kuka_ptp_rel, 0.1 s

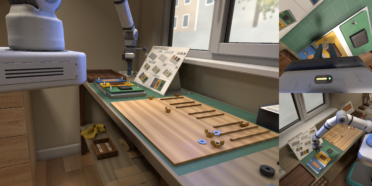R joints -26 58 82 0 40 70, 623 277 100, 0 0 -100, -69 -72 0, 21. Torso joints 610. Base. Camera -95 -633 270, 64 73 -24, 76 -65 5

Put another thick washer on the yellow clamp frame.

PTP_REL {A1 0.05, A2 0.87, A3 -0.43, A4 0.00, A5 -0.42, A6 -0.05}
GRIP(0.0)
